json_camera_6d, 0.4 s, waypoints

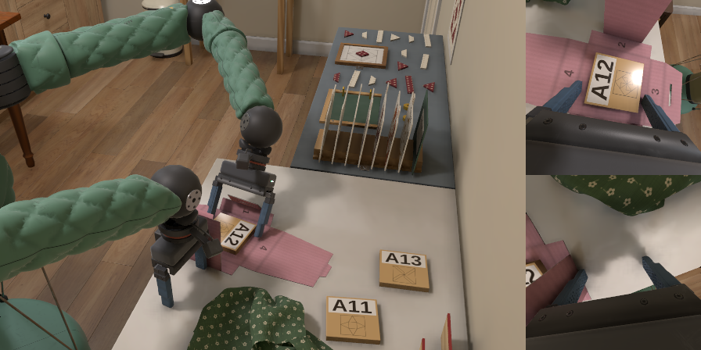R -145 197 1022, 0 82 57, -47 51 -72, 98. L -59 100 1151, -27 96 6, -88 -27 39, 106. Camera 765, 0 -82 -58
{"right": {"position": [-0.145, 0.197, 1.022], "rotation": [0.883, 0.272, -0.383, -0.470, 0.506, -0.723], "gripper": 0.098}, "left": {"position": [-0.059, 0.100, 1.151], "rotation": [-0.386, -0.054, -0.921, -0.882, -0.272, 0.385], "gripper": 0.106}}

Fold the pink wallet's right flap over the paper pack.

{"right": {"position": [-0.143, 0.196, 1.025], "rotation": [0.884, 0.272, -0.379, -0.467, 0.503, -0.728], "gripper": 0.100}, "left": {"position": [-0.060, 0.105, 1.153], "rotation": [-0.388, -0.052, -0.920, -0.882, -0.270, 0.387], "gripper": 0.106}}
